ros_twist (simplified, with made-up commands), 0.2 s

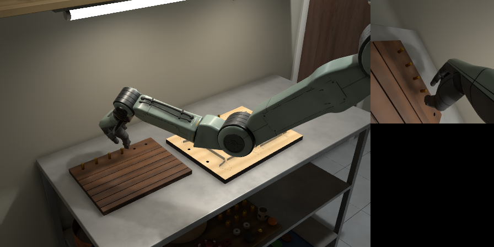R 758 321 66, 10 -33 -94, 95 30 0, 18, tips 20 31 148, 20 82 150, 8 53 89, -14 49 79. Camera -299 771 798, 71 -49 -50, -57 -82 -1

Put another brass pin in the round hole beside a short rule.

twist: {linear: {x: -0.001, y: 0.003, z: -0.045}, angular: {x: 0.00, y: 0.00, z: 0.00}}
gripper: {position: 0.016}
thumb: {thumb_x: 0.000, thumb_y: 0.010, thumb_z: 0.000}
index: {index_x: 0.001, index_y: -0.007, index_z: 0.000}
middle: {middle_x: 0.000, middle_y: 0.000, middle_z: 0.000}
ring: {ring_x: 0.000, ring_y: 0.000, ring_z: 0.000}
